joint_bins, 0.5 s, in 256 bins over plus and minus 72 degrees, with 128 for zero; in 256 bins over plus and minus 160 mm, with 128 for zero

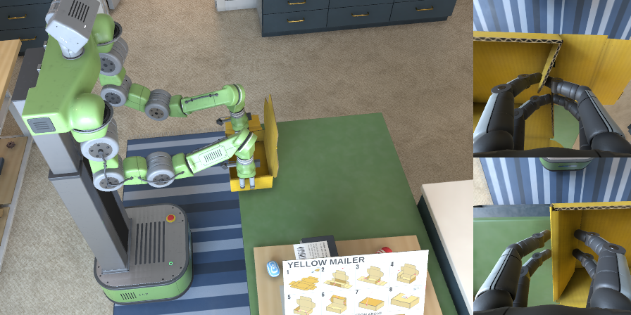R joints -9 -5 67 45 50 -135 -31, 528 -127 846, 0 0 -100, 0 100 0, 34, tips 18 -7 147, 18 43 146, -18 43 147, -18 -8 147. L joints -11 -6 57 59 45 -129 -32, 540 112 841, 13 0 -99, -1 100 0, 0, tips 16 -9 139, 18 -22 144, -18 -6 139, -18 7 139. Torso joints 670. Base. Camera 472 -1213 2350, 1 63 -78, 100 -8 -5

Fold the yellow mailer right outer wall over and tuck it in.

128 127 128 128 128 128 128 0 128 146 115 128 100 119 128 101 119 128 152 109 128 128 128 128 128 128 128 0 128 128 128 128 128 128 128 128 128 128 128 128 128 128 128 128
